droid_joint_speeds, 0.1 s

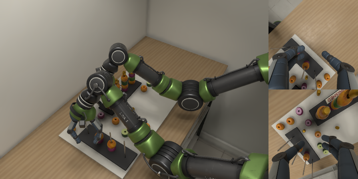R joints -14 43 82 25 -93 147, 695 -24 167, 1 0 -100, -57 -82 -1, 45, tips 0 -32 146, 12 31 147, -12 31 146. L joints -14 40 89 -41 -104 -163, 652 188 184, -17 30 -94, 86 50 0, 46, tips 0 32 146, 12 -31 147, -12 -31 147. Torso joints 588. Base. Camera 300 519 900, 30 -63 -71, -90 -43 0

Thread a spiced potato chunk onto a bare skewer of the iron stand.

[0.39, 0.10, 0.06, 0.14, -0.23, -0.09, 0.64, 0.000, 0.000, 0.000, 0.000, 0.000, 0.000, 0.000, 0.000, 0.000, -0.39, 0.13, -0.35, -0.08, 0.05, 0.27, 0.63, 0.000, 0.000, 0.000, 0.000, 0.000, 0.000, 0.000, 0.000, 0.000, 0.000, 0.000, 0.000, 0.00]
